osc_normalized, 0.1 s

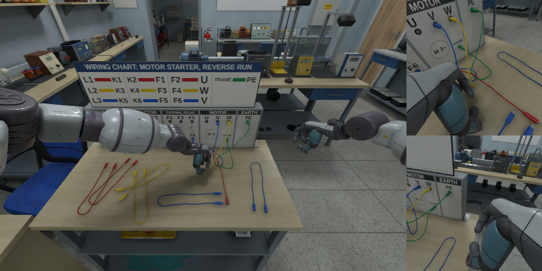R 732 -411 1018, 3 42 -91, 100 -8 0, 12, tips 24 35 133, 26 81 135, 8 54 93. L 710 -10 883, -30 -23 -93, -89 43 17, 12, tips 24 -35 133, 26 -81 136, 9 -55 93. Base. Head 0 38. Camera 161 0 1521, 79 0 -62, 0 -100 0

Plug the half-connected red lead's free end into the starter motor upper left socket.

[0.000, 0.000, 0.000, 0.000, 0.000, 0.000, 0.79, 0.000, 0.000, 0.000, 0.000, 0.000, 0.000, 0.000, 0.000, 0.000, -0.052, -0.064, -0.005, -0.022, -0.034, -0.193, 0.79, 0.000, 0.000, 0.000, 0.000, 0.000, 0.000, 0.000, 0.000, 0.000, 0.000, 0.000, 0.000, 0.000, 0.000]
